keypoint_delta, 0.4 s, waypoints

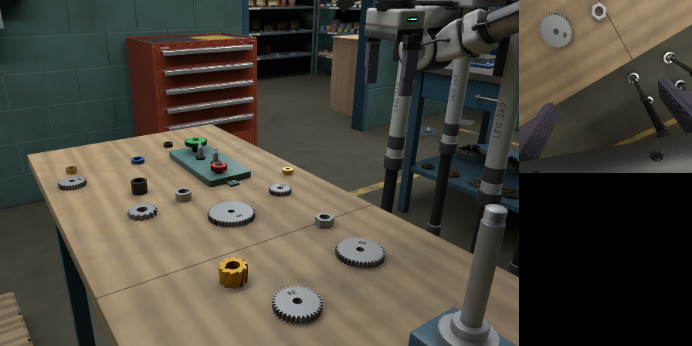R 224 142 775, 1 100 -1, -24 1 97, 110. Base. Camera 416, 0 38 93, 100 0 0

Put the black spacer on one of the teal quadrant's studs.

R416523577468500555528499446 B500500500
